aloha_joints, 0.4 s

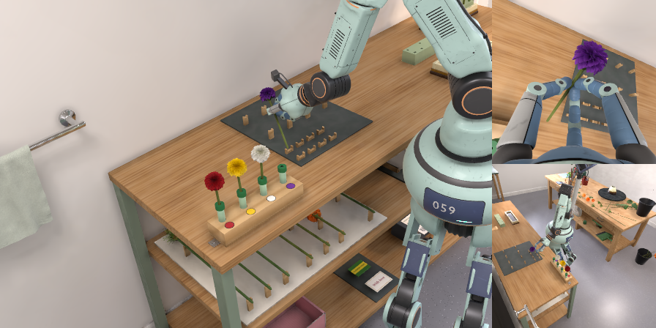R joints 69 22 137 48 -35 90, 34 -501 175, -25 -76 -60, -91 40 -13, 4, tips 0 -13 147, 7 5 145, -6 5 146. Torso joints 273. Base. Camera 1223 197 1001, -67 -46 -59, -51 86 -10
[1.200, 0.380, 2.399, 0.829, -0.617, 1.567, 0.03, 0.000, -0.013, 0.147, 0.007, 0.005, 0.145, -0.006, 0.005, 0.146, 0.273, 0.000, 0.000, 0.000]

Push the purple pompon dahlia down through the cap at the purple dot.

[0.779, 0.521, 2.431, 1.189, -1.234, 1.561, 0.00, 0.000, -0.006, 0.144, 0.004, 0.002, 0.143, -0.001, 0.000, 0.142, 0.273, 0.000, 0.000, 0.000]
